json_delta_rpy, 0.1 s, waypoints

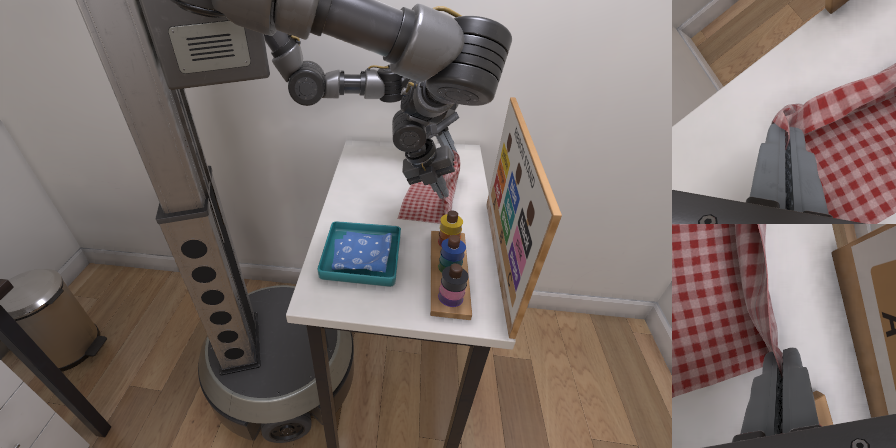R 509 -133 867, 47 0 -88, 81 -39 44, 2. L 607 41 870, 40 -36 -84, -90 -34 -29, 2. Base. Camera 122 -893 1451, 11 77 -63, 98 -19 -6

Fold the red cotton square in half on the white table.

{"right": {"position": {"x": -23.5, "y": 9.8, "z": -10.0}, "rotation": {"roll": 0.2, "pitch": -0.1, "yaw": 0.5}, "grip": 0.00}, "left": {"position": {"x": -18.6, "y": 8.8, "z": -10.0}, "rotation": {"roll": -0.9, "pitch": 7.7, "yaw": 0.7}}}
